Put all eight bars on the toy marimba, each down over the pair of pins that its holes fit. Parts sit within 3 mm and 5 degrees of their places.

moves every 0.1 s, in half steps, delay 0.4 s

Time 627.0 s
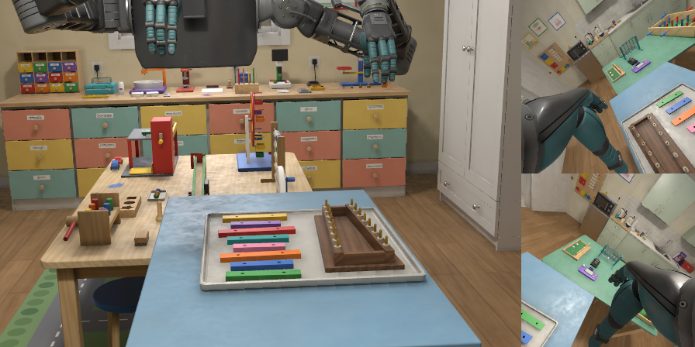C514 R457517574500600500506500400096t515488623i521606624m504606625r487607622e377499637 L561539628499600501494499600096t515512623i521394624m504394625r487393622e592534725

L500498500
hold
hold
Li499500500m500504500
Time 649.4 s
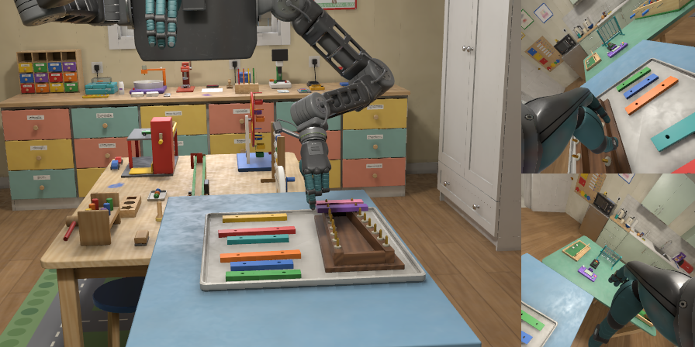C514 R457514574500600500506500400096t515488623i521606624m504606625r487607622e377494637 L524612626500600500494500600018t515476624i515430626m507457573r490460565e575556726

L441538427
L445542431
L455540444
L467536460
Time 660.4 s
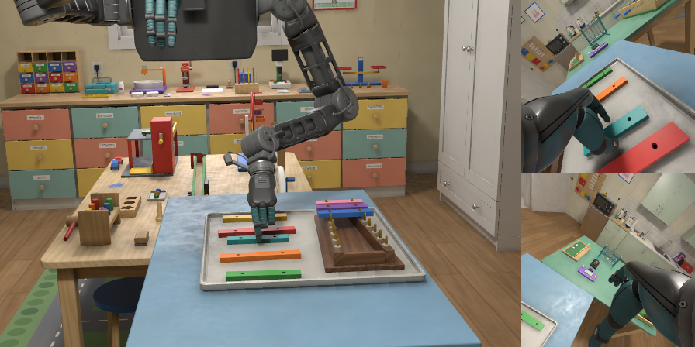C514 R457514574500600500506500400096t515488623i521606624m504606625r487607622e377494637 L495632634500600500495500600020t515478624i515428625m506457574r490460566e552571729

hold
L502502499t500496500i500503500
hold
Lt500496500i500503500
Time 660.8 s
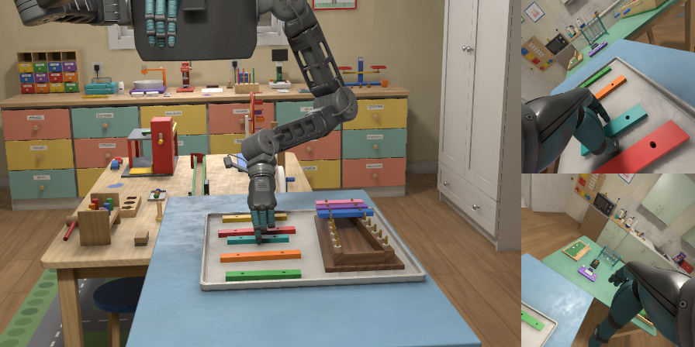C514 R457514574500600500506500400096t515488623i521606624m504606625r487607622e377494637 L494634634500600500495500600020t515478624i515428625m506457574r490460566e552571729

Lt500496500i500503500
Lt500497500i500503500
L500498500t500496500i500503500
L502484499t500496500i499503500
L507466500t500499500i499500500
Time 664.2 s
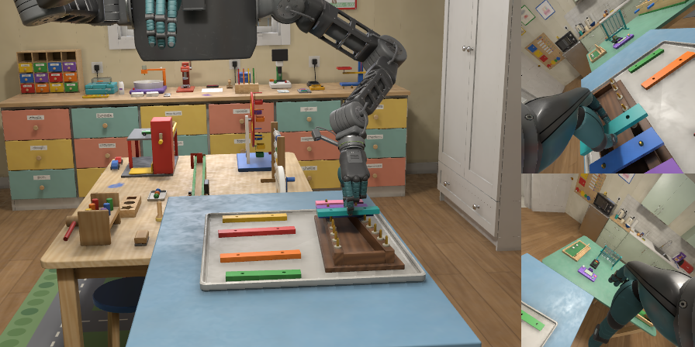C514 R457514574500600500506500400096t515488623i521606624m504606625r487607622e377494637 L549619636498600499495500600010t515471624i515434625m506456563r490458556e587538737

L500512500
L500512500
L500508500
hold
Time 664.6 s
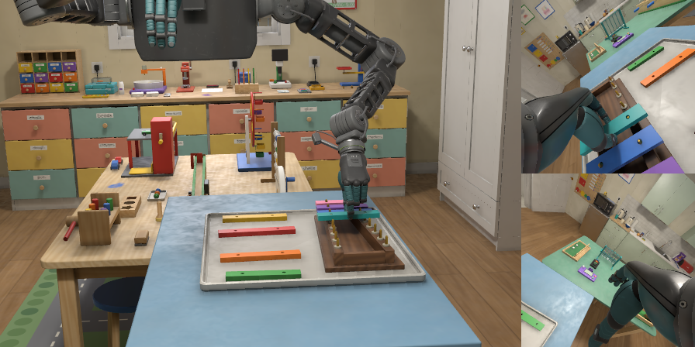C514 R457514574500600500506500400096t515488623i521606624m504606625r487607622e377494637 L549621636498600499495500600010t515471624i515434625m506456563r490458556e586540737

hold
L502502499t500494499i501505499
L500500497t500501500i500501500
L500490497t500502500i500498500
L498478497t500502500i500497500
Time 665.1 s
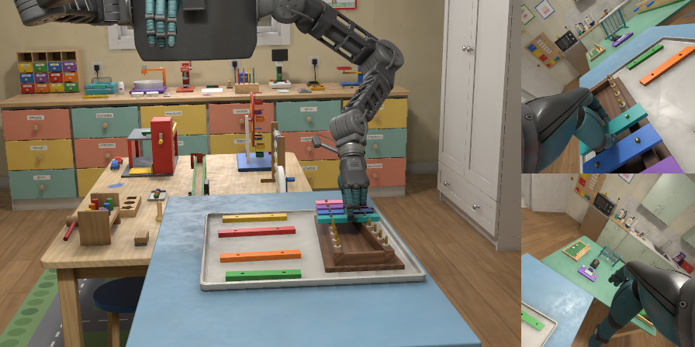C514 R457514574500600500506500400096t515488623i521606624m504606625r487607622e377494637 L549623636498600499495501600010t515471624i515435625m506456563r490458556e585541737

L489458489i500498500
L477444473t500501500i499500500m500500501
L458446452500502500500t500502500i499500500m500501505r500502505
L440458435m500500506r500502506
L429478423i500499500r500502506
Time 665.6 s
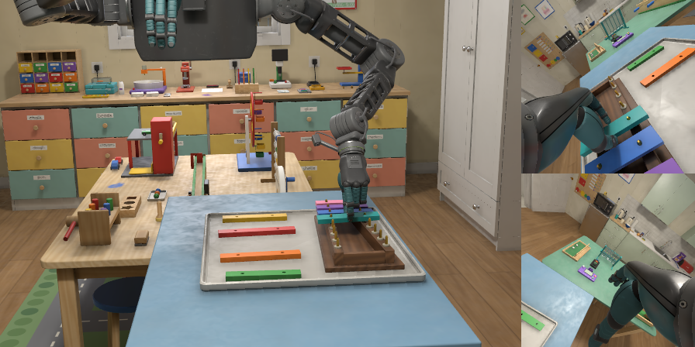C514 R457514574500600500506500400096t515488623i521606624m504606625r487607622e377495637 L549621635498600499495500600014t515473624i515433625m506456563r490458556e586540737

L426494420m500500502r500500505
L427506418499502498500m500500502r500500504
L428514419m500500502
L426522420m500500502
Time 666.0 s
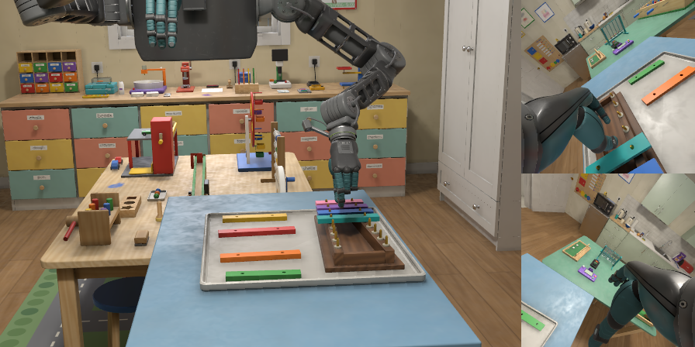C514 R457514574500600500506500400096t515488623i521606624m504606625r487607622e377494637 L541610626498600499495501600016t515475624i515432625m506457567r490459560e584545730

L428528422502502499500m500500502
L430532422m500500502
L433536423m500500502
L433544425m500500502
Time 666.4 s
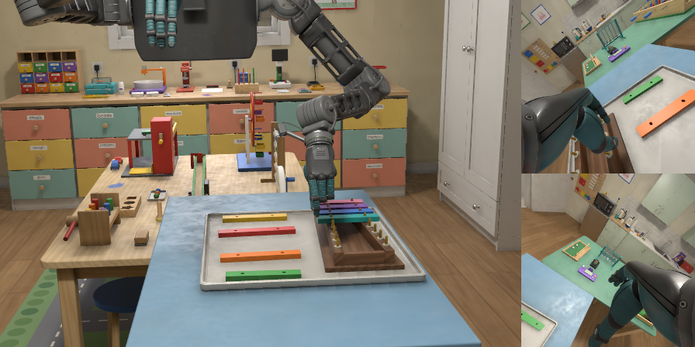C514 R457514574500600500506500400096t515488623i521606624m504606625r487607622e377494637 L525611608499600499497501600017t515475624i515431625m506456570r490460565e570559713

L435548431m500500502
L449546446499502498500
L465542461
L484532479
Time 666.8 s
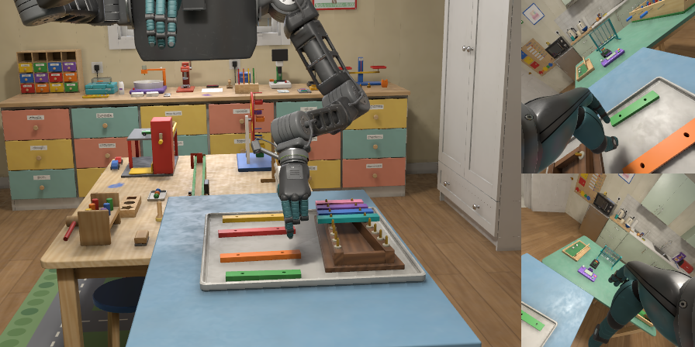C514 R457514574500600500506500400096t515488623i521606624m504606625r487607622e377494637 L510617592500600501498499600016t515475624i515431625m506457572r490460566e553565697

L495518494
L500508500
hold
hold
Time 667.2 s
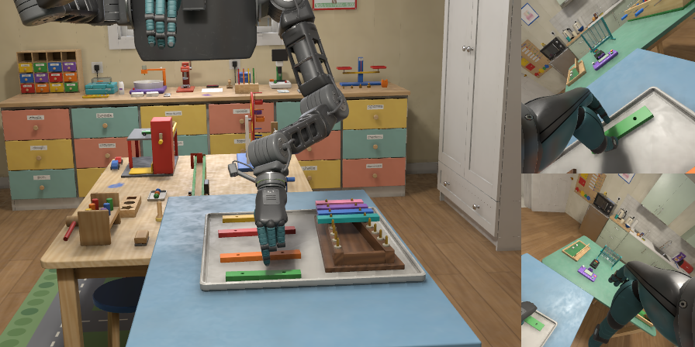C514 R457514574500600500506500400096t515488623i521606624m504606625r487607622e377494637 L498627580500600500499500600016t515475624i515431625m507457574r490460566e539565685

hold
hold
L502502499t500503500i500498500
L500506500
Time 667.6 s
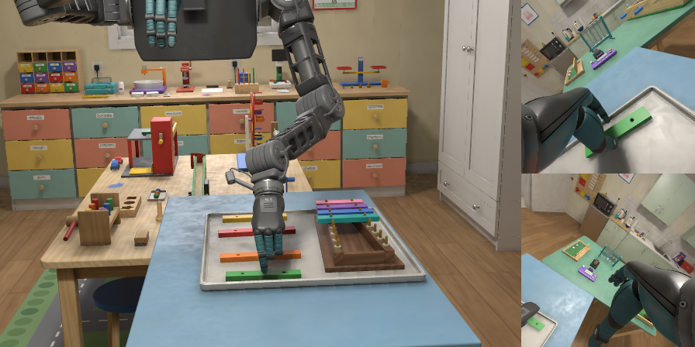C514 R457514574500600500506500400096t515488623i521606624m504606625r487607622e377494637 L497629579500600500499500600016t515475624i515431625m507457574r490460566e537566684

L499510498t500502500
L499510498
L500510500
L500510500
L498512501
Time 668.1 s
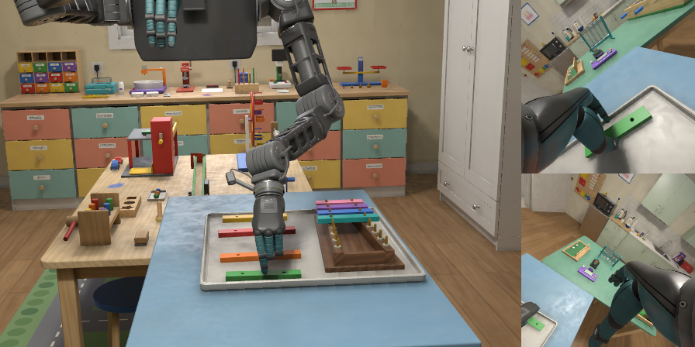C514 R457514574500600500506500400096t515488623i521606624m504606625r487607622e377494637 L497630579500600500499500600019t515477624i515429625m507457574r490460566e537566684

L500510500500498503500
L500508500
L500504500500500500500
hold
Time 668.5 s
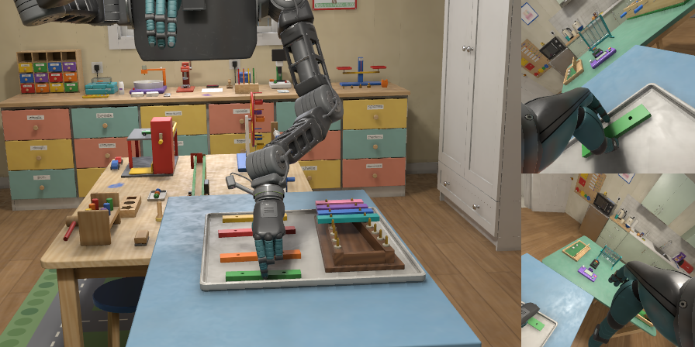C514 R457514574500600500506500400096t515488623i521606624m504606625r487607622e377494637 L497632578500600500499500600020t515478624i515429625m507457574r490460566e536566684

hold
hold
L501500502t500495500i500504500
L501502502
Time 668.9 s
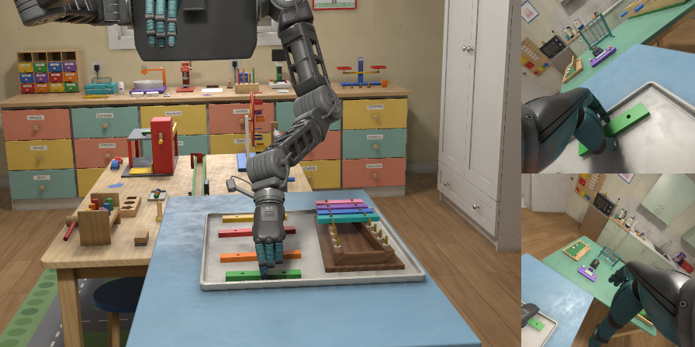C514 R457514574500600500506500400096t515488623i521606624m504606625r487607622e377494637 L497634578499600500498500600020t515478624i515429625m507457574r490460566e535566684

Lt500495500i500504500
Lt500496500i500504500
L500502500t500495500i500504500
L500500500t500494500i500505500
L501488502t500493500i500501500
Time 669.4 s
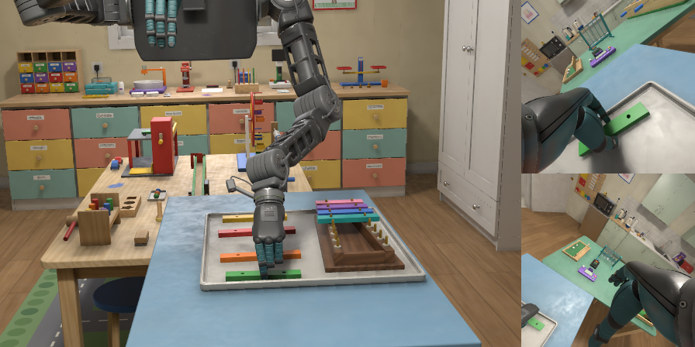C514 R457514574500600500506500400096t515488623i521606624m504606625r487607622e377494637 L497634579500600500498500600015t515474624i515432625m507457574r490460566e535566684

L502470503t500496499i500503499
L513448510t501493498i501508498m500500498r500500499e534496509
L526434521t501490496i502513496m500500497r500500497
L542432536t501489496i502513496m500500497
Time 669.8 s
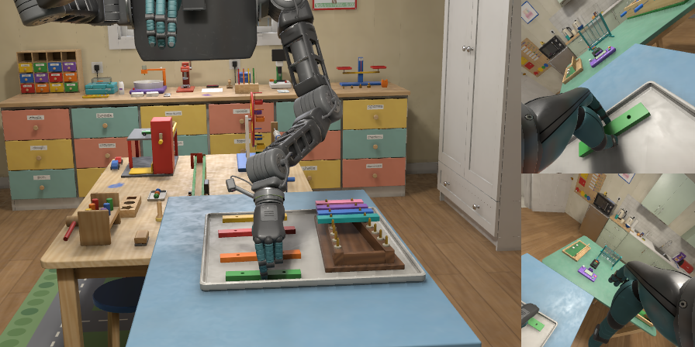C514 R457514574500600500506500400096t515488623i521606624m504606625r487607622e377494637 L497634579500600500498500600012t515472625i515434626m507457574r490460566e535566684

L552438548500498500500t501488497i502513497m500500497r500500497
L563448555t501487497i502512497m500500497r500500497
L566458560m500500497
L570468562502498499500m500500497r500500497
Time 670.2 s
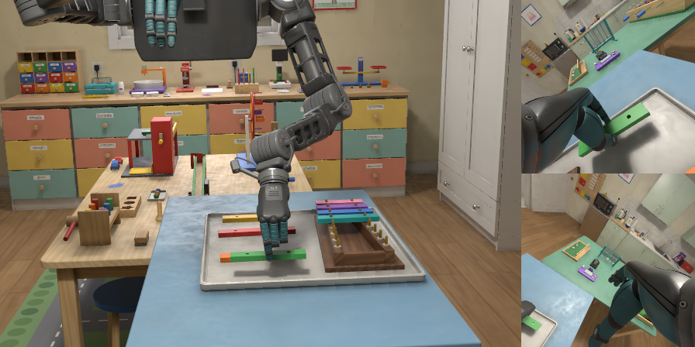C514 R457514574500600500506500400096t515488623i521606624m504606625r487607622e377495637 L501622582500600500498500600010t515471624i515435625m507457572r490460564e542565686

L573478565
L574486564m500500497r500499497
L575490566
L575496566500498500500m500500497r500499498e567454567
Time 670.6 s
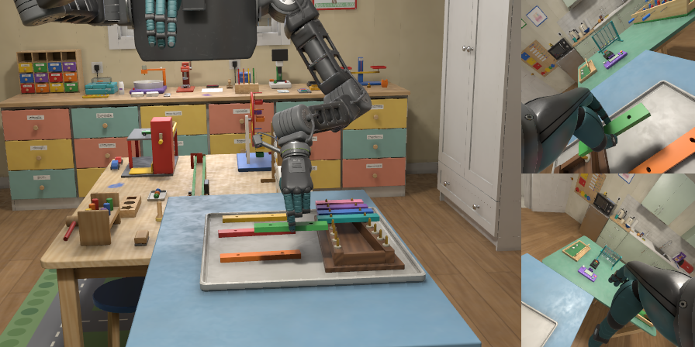C514 R457514574500600500506500400096t515488623i521606624m504606625r487607622e377495637 L514612594500600499497501600010t515471624i515436625m507456568r490460560e556564698

L574504567
L573512565
L569518561m500499499r500498499
L555526549500498500500
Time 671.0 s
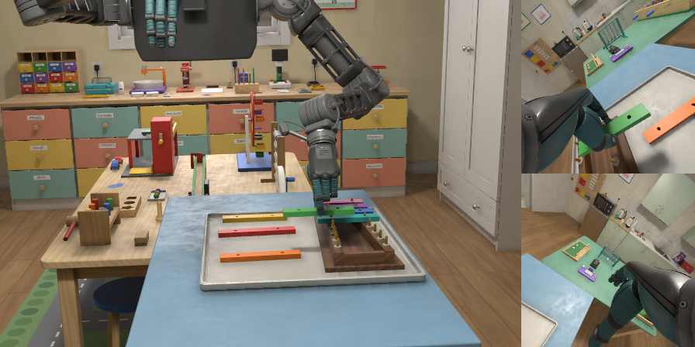C514 R457514574500600500506500400096t515488623i521606624m504606625r487607622e377495637 L530609608500600500496500600010t515471624i515436625m507456565r490459557e570558712

L540528535
L519524518
L509514506
L503508500
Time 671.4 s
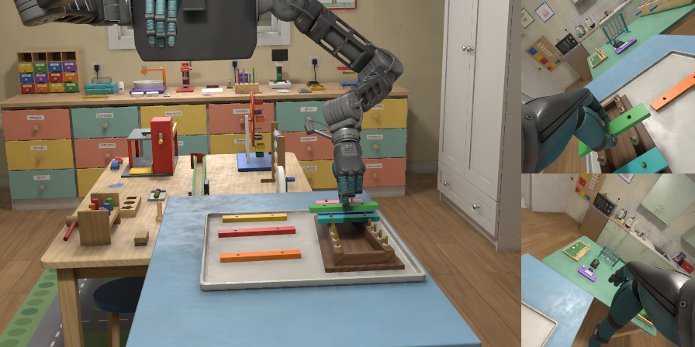C514 R457514574500600500506500400096t515488623i521606624m504606625r487607622e377495637 L546612622500600499495501600011t515471624i515436625m507456563r490457556e583547726

hold
hold
hold
hold
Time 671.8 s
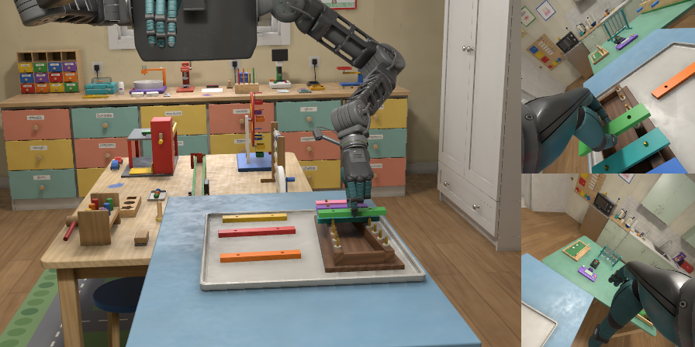C514 R457514574500600500506500400096t515488623i521606624m504606625r487607622e377495637 L550616625500600499494501600011t515471624i515436625m507455563r490457555e585544730

L497502500500498500500
L497506500498498501500
L497508500498498501500
L500510500
L500510500
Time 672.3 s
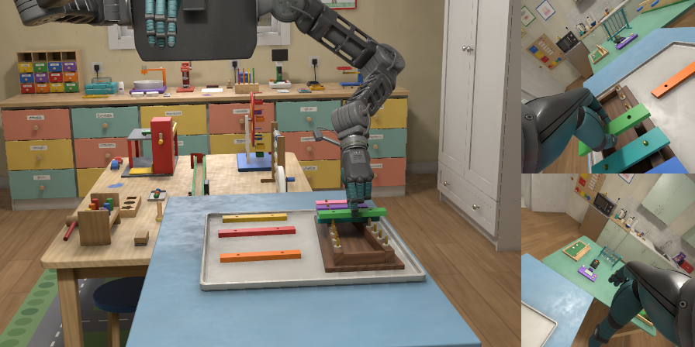C514 R457514574500600500506500400096t515488623i521606624m504606625r487607622e377495637 L550616625500600499494501600011t515471624i515436625m507455563r490457555e584544730

L500510500
L500512500
L500512500
L500510500
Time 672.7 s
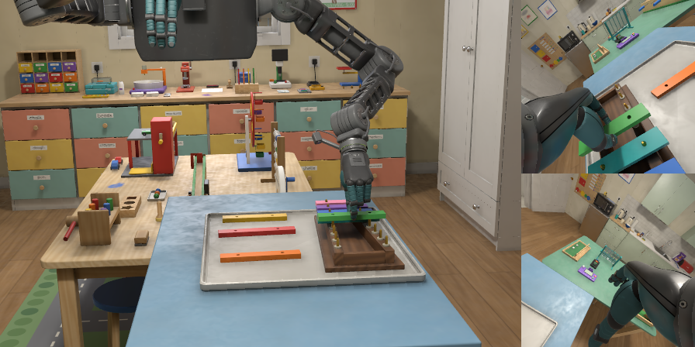C514 R457514574500600500506500400096t515488623i521606624m504606625r487607622e377495637 L549618625499600499493501600011t515471624i515436625m507455563r490457555e583545731

L500510500
L500510500
L500510500
L500508500
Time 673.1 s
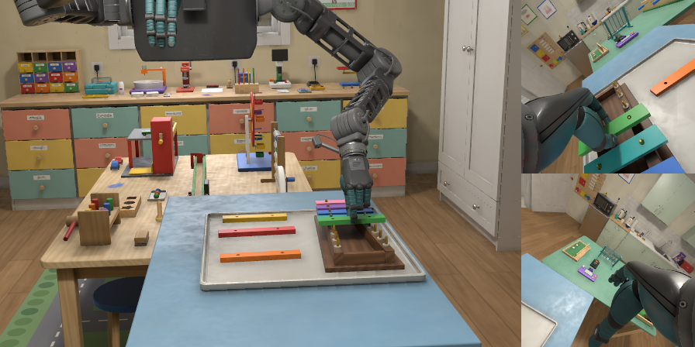C514 R457514574500600500506500400096t515488623i521606624m504606625r487607622e377495637 L549621625499600499493501600011t515471624i515436625m507455563r490457555e582547731

Lt502488497
hold
hold
Lt501494499i501506499
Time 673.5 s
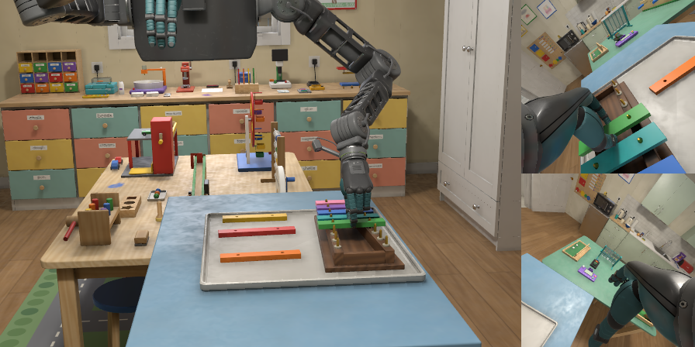C514 R457514574500600500506500400096t515488623i521606624m504606625r487607622e377495637 L549623625499600499493501600011t515471624i515436625m507455563r490457555e581548731

Lt499500500i500501500
Lt500502500i500498500
Lt500504500i500496500
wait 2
Lt500504500
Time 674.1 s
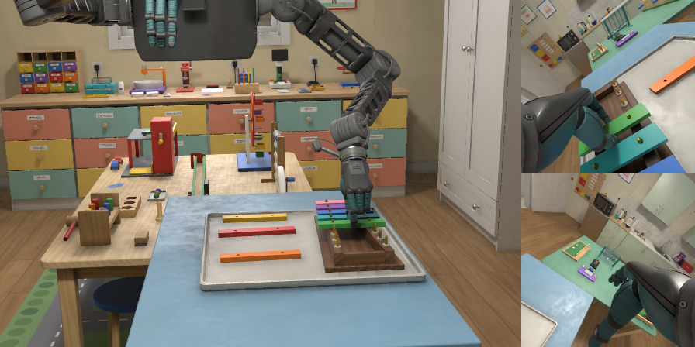C514 R457514574500600500506500400096t515488623i521606624m504606625r487607622e377495637 L549623625499600499493501600012t515472625i515435626m507455563r490457555e581548731

Lt500505500
hold
Lt500506501
L500496503t500507501
L498486504
L492468509t500507501
L481450517
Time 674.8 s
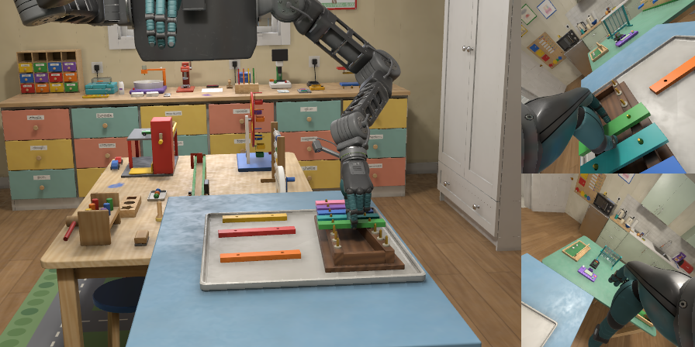C514 R457514574500600500506500400096t515488623i521606624m504606625r487607622e377495637 L549623625499600499493501600015t515473624i515431626m507455563r490457555e581548731

L463444534t500502500m500500501r500501501
L440452551t500497500m500501505r500502505
L424472566t500496500m500502507r500503506e497496532
L419490572m499501507r500502507e487508535
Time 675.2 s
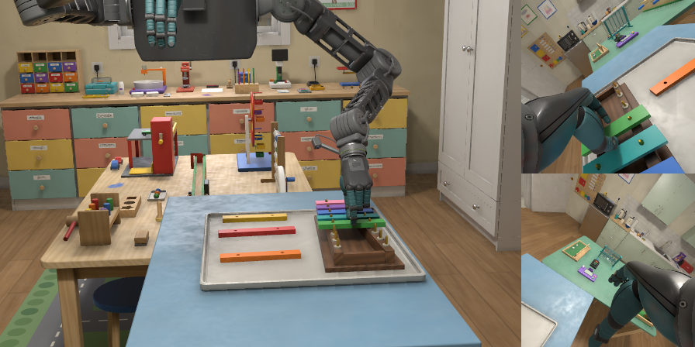C514 R457514574500600500506500400096t515488623i521606624m504606625r487607622e377495637 L548620626499600499493501600019t515477624i515431626m507455563r490457555e582546731

L419504572m499500506r500501505e475522539
L419514572503502500500r500500504e464530542
L419522572e459532542
L421526571m500499501e456532544
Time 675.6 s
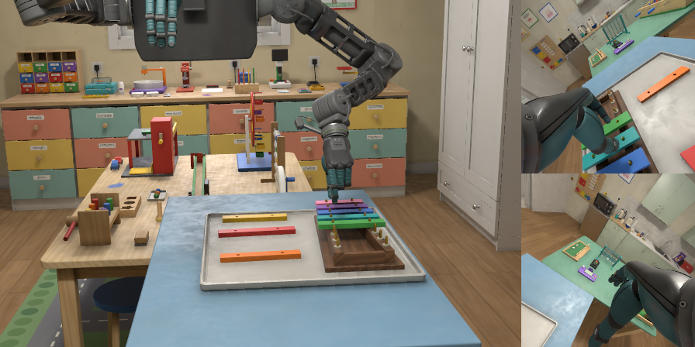C514 R457514574500600500506500400096t515488623i521606624m504606625r487607622e377495637 L537610636500600499493501600019t515478625i515431626m507457568r490459560e584544737

L422532570e451532545
L422536570m500500501
L423540567500502500500
L424546566
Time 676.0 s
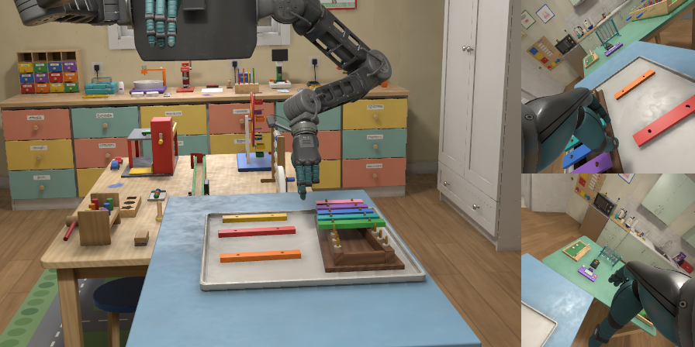C514 R457514574500600500506500400096t515488623i521606624m504606625r487607622e377494637 L520612651500600499493501600018t515476625i516431626m506457573r490460565e577549746

L434546558
L450544546
L469534529
L487520513
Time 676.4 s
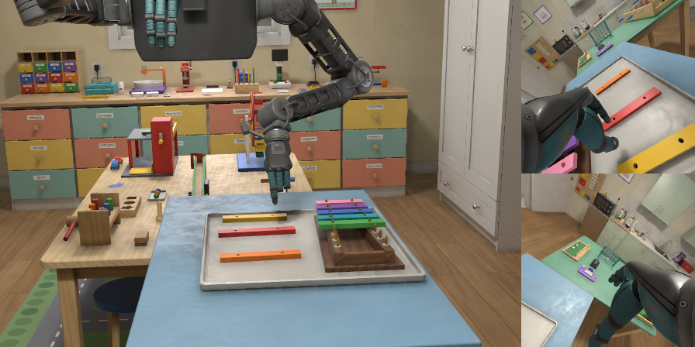C514 R457514574500600500506500400096t515488623i521606624m504606625r487607622e377495637 L503619666500600499494501600018t515476625i516431626m506457574r490460566e565555756

L496510505
hold
hold
hold
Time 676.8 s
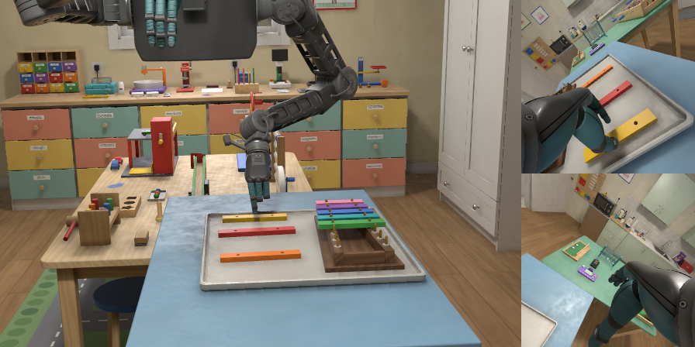C514 R457514574500600500506500400096t515488623i521606624m504606625r487607622e377495637 L492628676500600499494501600018t515476625i516431626m506457574r490460566e556559762

L502500499502500499500
hold
L499500498
hold
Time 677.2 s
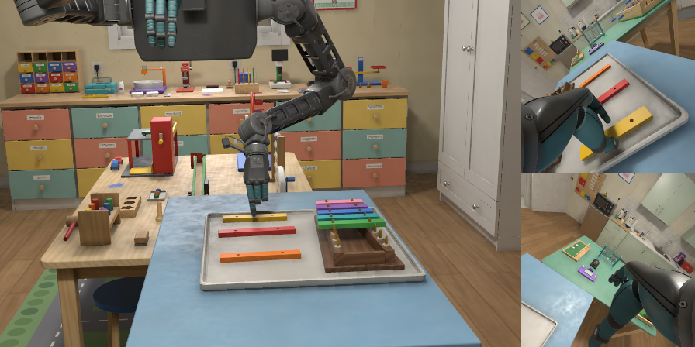C514 R457514574500600500506500400096t515488623i521606624m504606625r487607622e377495637 L491629676500600499494501600018t515476625i516431626m506457574r490460566e555559763

hold
L503502500t500501500i499498500
L506504501
L507508500500502500500e511498491
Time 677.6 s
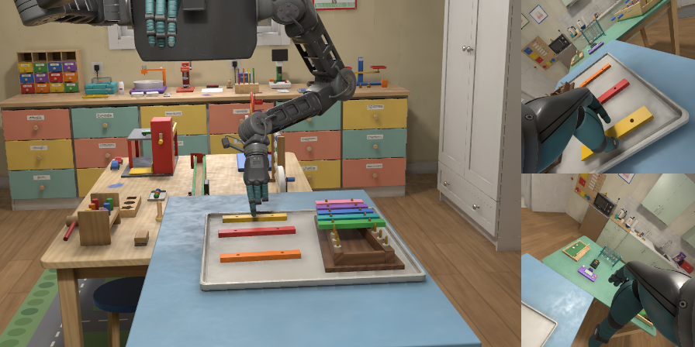C514 R457514574500600500506500400096t515488623i521606624m504606625r487607622e377495637 L491629676500600500494500600018t515476625i516431626m506457574r490460566e555559762

L504510499
L500510497
L497510500
L500512500
L503512500
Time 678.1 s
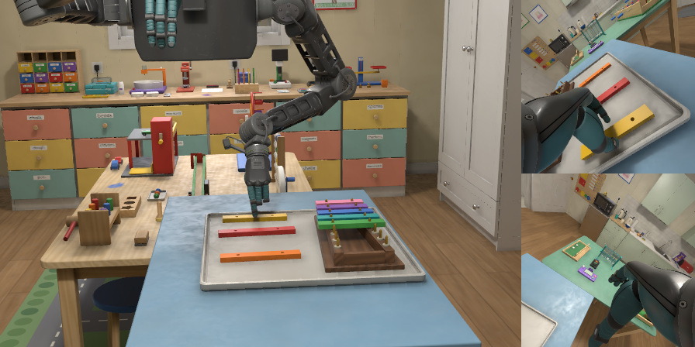C514 R457514574500600500506500400096t515488623i521606624m504606625r487607622e377495637 L492630676500600500495500600019t515477625i515429626m506457574r490460566e556559762

L502508499
hold
hold
Lt501500499
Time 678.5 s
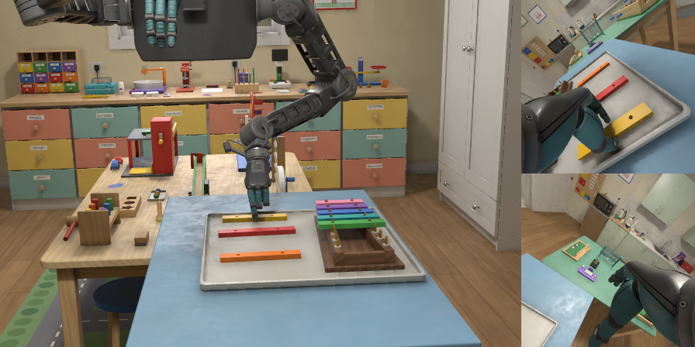C514 R457514574500600500506500400096t515488623i521606624m504606625r487607622e377495637 L492633676500600500495500600019t515477625i515429626m506457574r490460566e556559761

hold
Lt500494500i500507500
Lt500496500
Lt500496500i501508499
Lt500501500i501509499
Lt500501500i500504499
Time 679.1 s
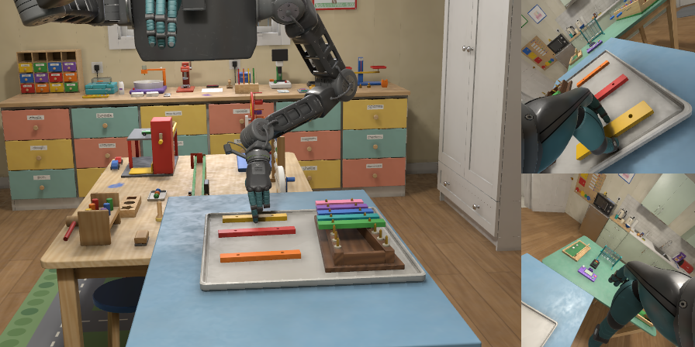C514 R457514574500600500506500400096t515488623i521606624m504606625r487607622e377495637 L492634676500600500495500600019t515477624i515429626m506457574r490460566e556559761

Lt500495499i500506499m500500499
Lt501489498i501508498m500500497r500500497
Lt501486497i502511497
Lt501488497m500500497r500500497
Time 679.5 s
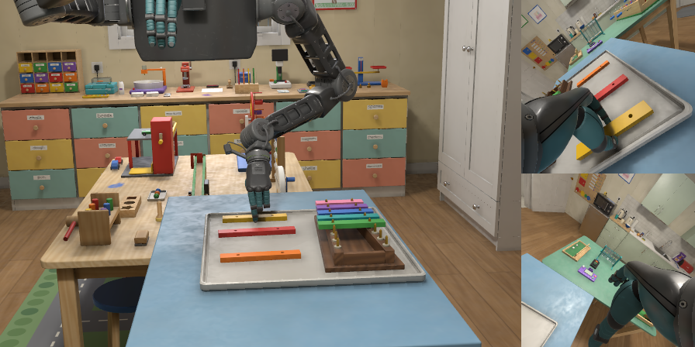C514 R457514574500600500506500400096t515488623i521606624m504606625r487607622e377495637 L492634676500600500495500600013t515475624i515436626m506457574r490460566e556559761

Lt501488497i502513496m500500497r500500497
Lm500500497
Lm500500497r500500497
L500492500
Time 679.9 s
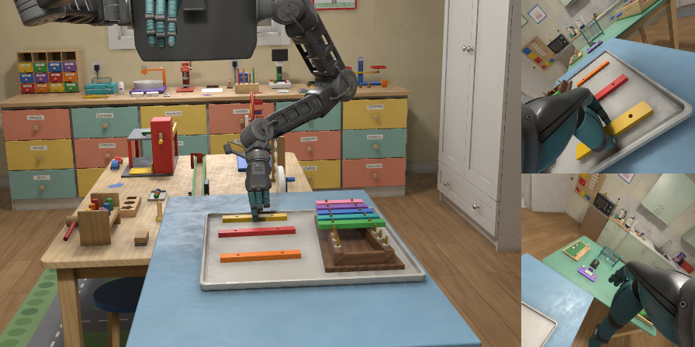C514 R457514574500600500506500400096t515488623i521606624m504606625r487607622e377495637 L493634676500600500495500600011t515473624i515436626m506457572r490460563e556559761

L503476498m500500497r500499497
L513456485
L528442468m500500497r500499498
L545438450
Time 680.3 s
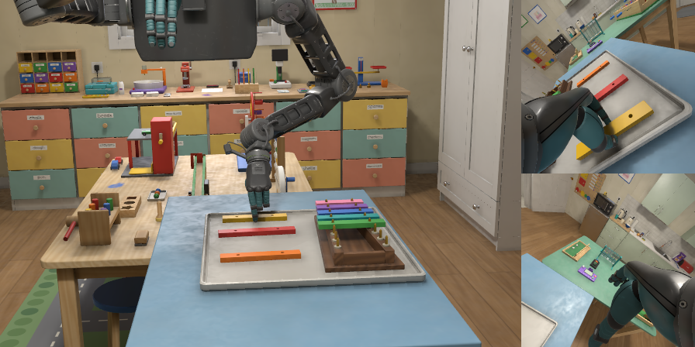C514 R457514574500600500506500400096t515488623i521606624m504606625r487607622e377495637 L493634676500600500495500600011t515473624i515437626m506456568r490460560e556559761

L558442438m500499498r500499499e550486457
L568452428500498500500e554484449
L573460421
L574470418
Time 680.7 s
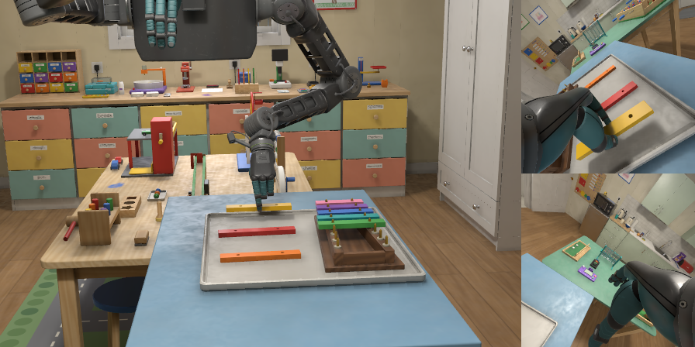C514 R457514574500600500506500400096t515488623i521606624m504606625r487607622e377495637 L497624672500600500495500600011t515473624i515437626m506456565r490458557e559558760

L574476418
L576480419
L576486419
L576490419
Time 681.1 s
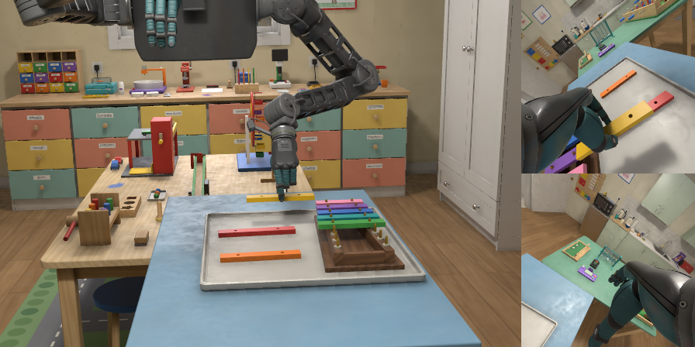C514 R457514574500600500506500400096t515488623i521606624m504606625r487607622e377494637 L511614656500600500494500600011t515473624i515437626m506455563r490458556e570554750

L576494419
L578500418498498501500
L578508418
L568514428
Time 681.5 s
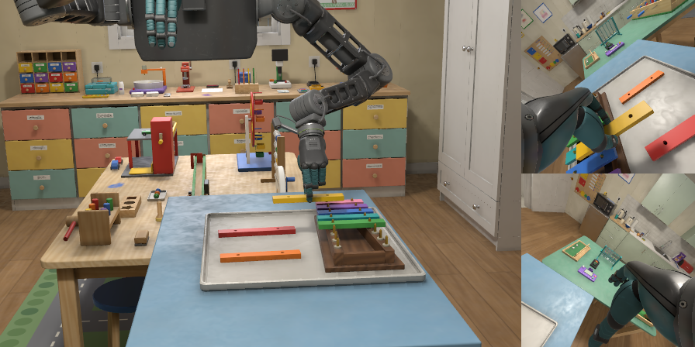C514 R457514574500600500506500400096t515488623i521606624m504606625r487607622e377495637 L527611639500600500494500600011t515473624i515437626m506455563r490458556e577551739

L553522444499500498500
L532524466
L513518485
L505510496
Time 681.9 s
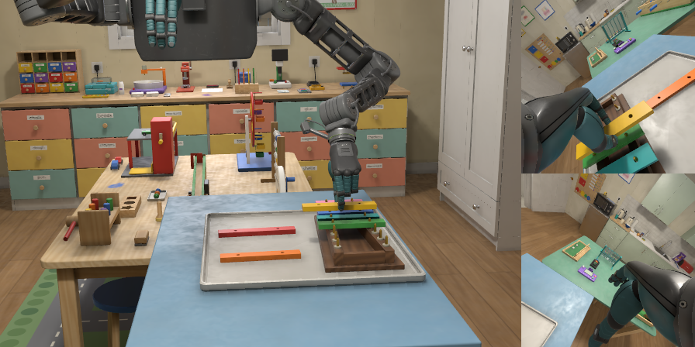C514 R457514574500600500506500400096t515488623i521606624m504606625r487607622e377495637 L544612621499600500494500600011t515473624i515437626m506455563r490458556e581549729

hold
hold
hold
hold
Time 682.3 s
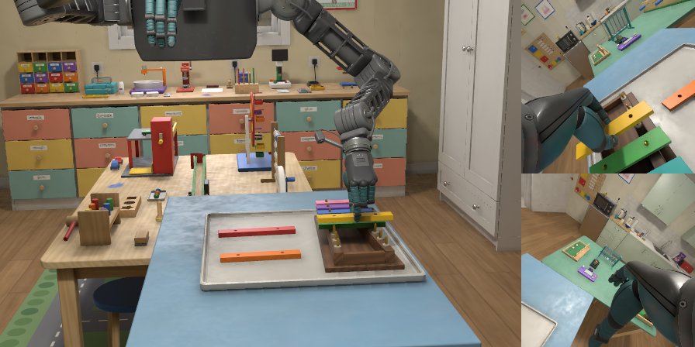C514 R457514574500600500506500400096t515488623i521606624m504606625r487607622e377494637 L550616615500600500494500600011t515473624i515437626m506455563r490458556e580550723

hold
L499502498
L498506497500502500500
L498508494
L500510497
L499510498
L500510500
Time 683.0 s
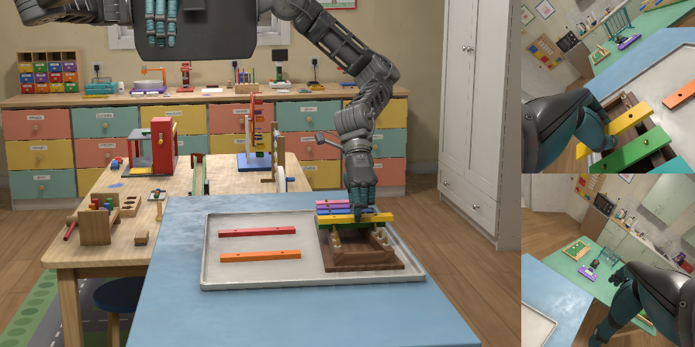C514 R457514574500600500506500400096t515488623i521606624m504606625r487607622e377495637 L550616615500600500494500600011t515473624i515437626m506455563r490458556e580550723

L500510500
L500510500
L500510500
L500510500
